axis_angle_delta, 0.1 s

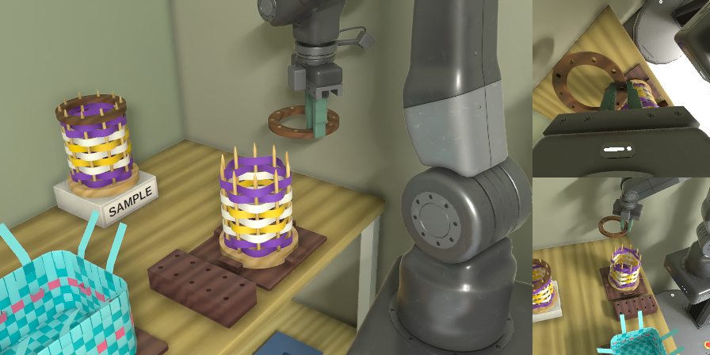R 349 -211 193, 0 0 -100, -73 69 0, 19. Camera -23 680 613, 41 -78 -47, -89 -45 -4

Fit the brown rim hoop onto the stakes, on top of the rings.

position: 0.2 4.3 2.0; rotation: 0.01 0.00 1.00 5.5; gripper: 0.0
